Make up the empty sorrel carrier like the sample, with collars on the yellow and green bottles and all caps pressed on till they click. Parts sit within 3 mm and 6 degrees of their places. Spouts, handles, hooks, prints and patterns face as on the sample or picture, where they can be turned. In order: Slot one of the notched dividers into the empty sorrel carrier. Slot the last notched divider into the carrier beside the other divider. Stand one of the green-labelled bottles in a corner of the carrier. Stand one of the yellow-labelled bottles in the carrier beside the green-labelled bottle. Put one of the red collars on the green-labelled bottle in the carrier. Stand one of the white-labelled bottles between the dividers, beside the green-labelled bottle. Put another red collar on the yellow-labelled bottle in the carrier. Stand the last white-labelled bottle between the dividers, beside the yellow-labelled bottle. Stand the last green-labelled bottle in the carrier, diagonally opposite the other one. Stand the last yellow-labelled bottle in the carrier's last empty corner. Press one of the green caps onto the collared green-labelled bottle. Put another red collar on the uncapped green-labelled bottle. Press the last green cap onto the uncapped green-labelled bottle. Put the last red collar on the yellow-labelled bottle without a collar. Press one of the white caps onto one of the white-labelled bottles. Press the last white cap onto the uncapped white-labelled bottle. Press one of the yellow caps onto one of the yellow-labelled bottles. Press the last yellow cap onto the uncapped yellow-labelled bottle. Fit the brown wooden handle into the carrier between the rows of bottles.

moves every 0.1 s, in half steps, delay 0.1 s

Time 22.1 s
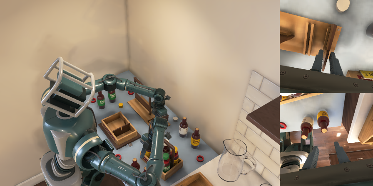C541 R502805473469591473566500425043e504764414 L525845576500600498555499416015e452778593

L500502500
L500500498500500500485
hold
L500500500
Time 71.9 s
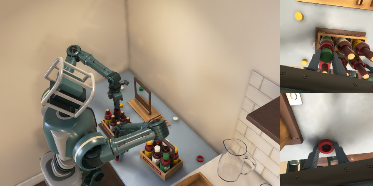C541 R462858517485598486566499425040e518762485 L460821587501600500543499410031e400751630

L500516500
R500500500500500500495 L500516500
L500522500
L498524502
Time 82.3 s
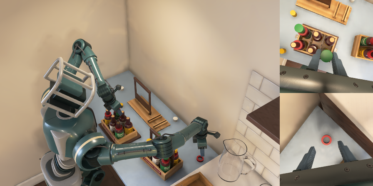C541 R581844513515599498495499400062e522767463 L465806553527594522565500424030e421726604

R500552500501504496500e506534503 L496546489
R500526500 L498524498
R500508500
L500500500
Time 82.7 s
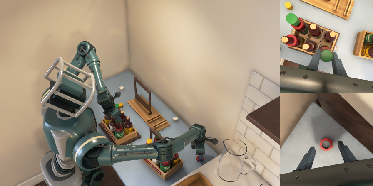C541 R581851513517599498493499400062e522772463 L465813552527594522565499424030e424727602

hold
R500502500 L500502500
R500516502 L500510500
R500530502 L500520498
R502530502 L500522498
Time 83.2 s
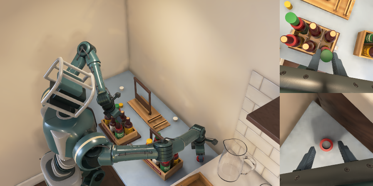C541 R581854513517599498493499400062e523773464 L465815551527594522565499424030e426728601

R502522500498500500488 L500520500
R500516500 L500518500
R500514500500500500475 L500516500
R500508500 L500516500
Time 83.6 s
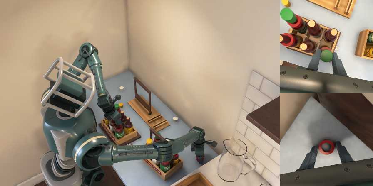C541 R581858513517598497493499400047e523775465 L465818551527594522565499424030e427729601

R500502500 L500518500
L500518500
L500516500
R500500500500500500496 L500516500
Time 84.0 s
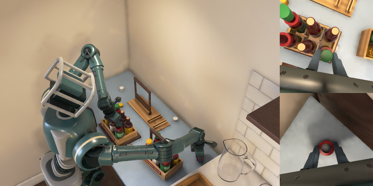C541 R581859513517598498493499400038e523776465 L465822551527594522565499424030e430731600

L500522502500500502500
hold
L498522502
hold
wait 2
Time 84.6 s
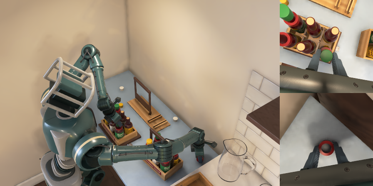C541 R581859513517598498493499400038e523776465 L465822551528593523565499424030e430731600

hold
R502502502
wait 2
R502502500
hold
R502498500 L498520502
R497484504 L498510502500500502500
R490466509 L500502500500500500513
R470452523 L500500500
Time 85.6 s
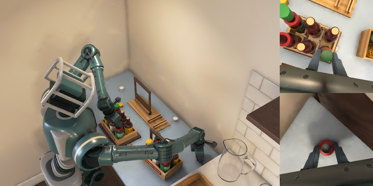C541 R581857513517598498494499400038e523775465 L465822551528593523565499424030e430731600

R447448538
R433452550
R426460556 L500496500
R421464558 L500480500
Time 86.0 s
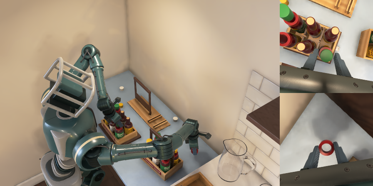C541 R569846522518598498493499400038e522766464 L465822551528593523565499424043e430731600

R421464558e492462523 L499464504
R421462560 L499458520
R421464558 L499464542497500504500
R420464555 L498478571495500505500e433508562
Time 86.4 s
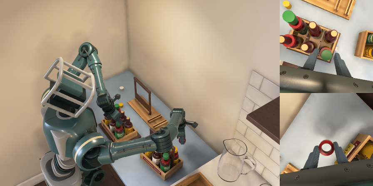C541 R552838535518598498493499400038e520758470 L465814554528593523565499424043e422729605

R420464555 L499492593495500505503
R415462549 L497502605495500505500
R412462542 L496506607497500508504
R411462536 L496506607497500508500
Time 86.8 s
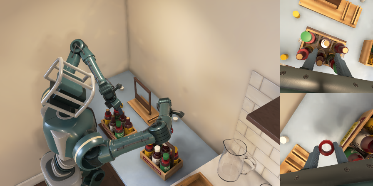C541 R534829546518598498493499400038e517752477 L465813574524595518565498424047e405735621

R408464529e479464531 L497506605495500505500e426538542
R405464524 L498508607495500505500e432536533
R405464521 L498506607497500506500e443536527
R407464521 L496506607497500506500e450534520
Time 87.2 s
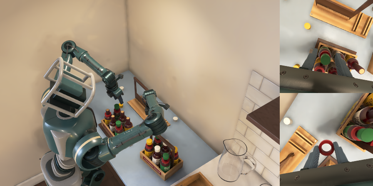C541 R514821553518598498493499400038e513744483 L464814598519597515565498424047e390744629

R405464521 L497506605497500506503
R403464520 L497506605497500506500
R406466519 L498506605497500508500
R412478518 L498506607495500507500
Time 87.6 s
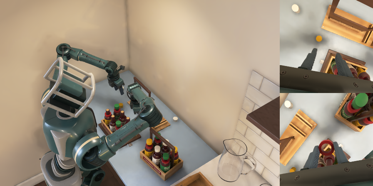C541 R496814557518598498493499400038e508740489 L464815618516598512565499424050e384749632

R422494515 L496506607495500505500
R445512513 L496506607497500506500
R470524507 L498506605497500506500
R489518502 L499508601497500506500
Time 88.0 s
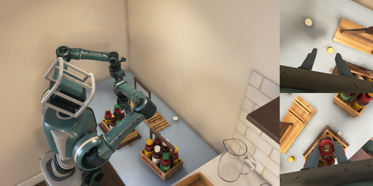C541 R480812560518598498493499400038e502737497 L463816641511599508565499424050e383754633

R498506500 L500512597497500506500
L497526589497500506500
L497542577497500506500e542518501
L499562557497500504500e540526503
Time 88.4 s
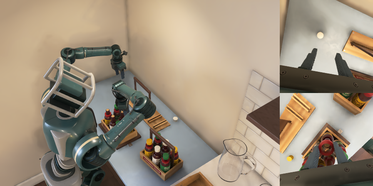C541 R479815560518598498493499400038e502738498 L463821664506600504565499424050e392759634

L500576536497500504500e536532502
L499590518497500506500
L499594506497500506500
L500578500497500504500
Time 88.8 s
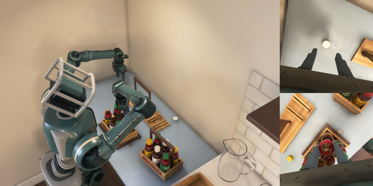C541 R479815560518598498493499400038e502738498 L463836671503600501565499424050e397765634

L500554500
L500526498500500500500
hold
L500500500
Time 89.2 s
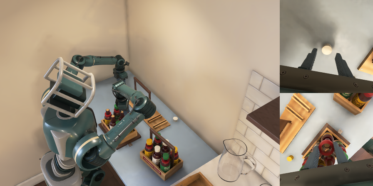C541 R479815560518598498493499400038e502738498 L463848671501600500565499424050e401771634

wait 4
R498500500
hold
hold
hold
R500510500 L502516500
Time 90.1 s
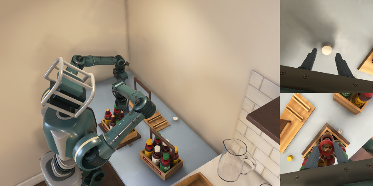C541 R478815560518598498493499400038e502738498 L463848671501600500565499424050e401771634

R500518500 L502532500
R500520500 L502540498
R500520500 L500534498500500500490
R500522498 L500526500
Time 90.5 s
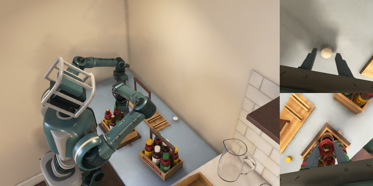C541 R478818560518598498493499400038e503739499 L463855671501600499565499424050e402775634

R502526500 L502518500500500500475
R500534500e498508510
R500538500 L500502500e505496497
R500534500
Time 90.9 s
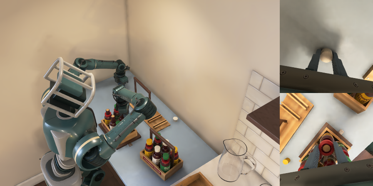C541 R478823560518598498493499400038e503741500 L463858671501600500565499424031e403777634

R500528500
R500518500
R500510500
hold
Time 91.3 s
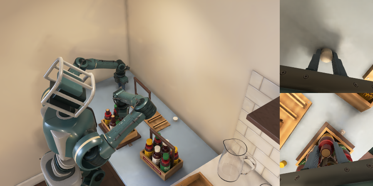C541 R478830560518598498493500400038e503744502 L463858671501600500565499424030e404776634

hold
hold
R500500500500500500515
L498498500
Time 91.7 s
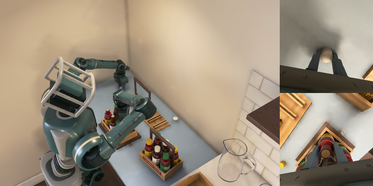C541 R478830560518598498493499400039e503744502 L463858671501600500565499424030e404776634

L498482498
R500498500 L502462490
R500482500 L500448462e464472506
R500464500 L499442435
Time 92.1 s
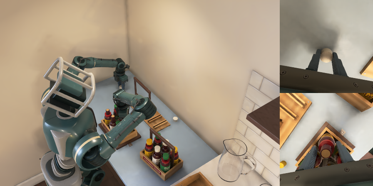C541 R478830560518598498493499400053e503744502 L463852669501600500565499424030e402774634

R500446500 L496442416
R504438501500500498500 L495446408
R523454510499496496500 L494452404
R545478520499494494500 L496454404
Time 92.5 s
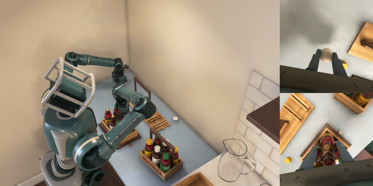C541 R480817561519598498494499400053e502739499 L462839648501600500565500424030e390765635

R570504530500490490500 L496454406
R585520535500488488500e507518509 L496454404e488472496
R593530538500488486500e506522513 L494454404e495470495
R593534540500488486500 L494454404e501474494
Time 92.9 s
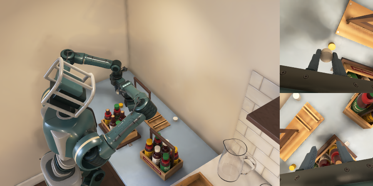C541 R495819567526597499501499400053e504741499 L461830630501600501565500424030e387761635

R593534540500486486500 L496454404e507474493
R593534540502486486500 L496454404e514470490
R595534538505486485500 L496452404
R595534540503486484500 L496452404
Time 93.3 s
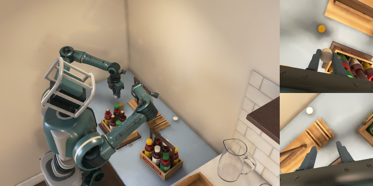C541 R515827575535594503511499401053e505748503 L459820609500600500565500424030e388755633

R592534542502486486500 L496452404
R590534542504486487500 L494454406
R593534540505488485500 L494454406e537456476
R591538540505488485500 L496456406e540452470
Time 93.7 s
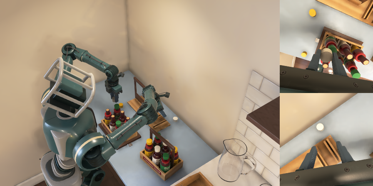C541 R538835584545589509521499402053e505761509 L457809586500600501565500424030e396745628

R581544538504486487500 L497468410e542458469
R570550532504486488500 L496484418
R545548524504490490500 L497508435
R522540514503494492500 L498532453
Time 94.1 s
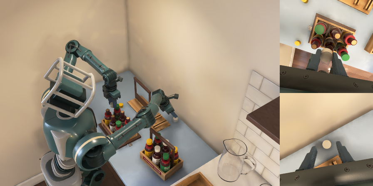C541 R552844590551585514529498404053e503772514 L456804570500600501565500424030e403738623

R507524507 L499544471
L500542488
L500526498
L500510500
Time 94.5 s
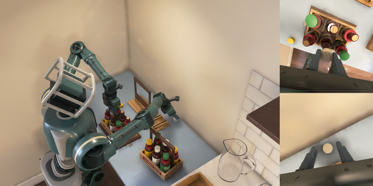C541 R554848591552584516531499405053e502777515 L456813565500600500565500424030e410739621

R500500500
hold
R500504500
R500518500 L498510500
R500532500 L498520500
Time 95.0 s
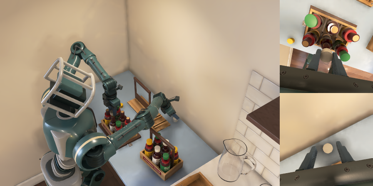C541 R554848591552584516531499405053e502778516 L456814565500600500565500424030e410740621

R500538500 L498522500
R500536500500500500487 L500520500
R500526500 L500518500
R500518500500500500473 L500516500
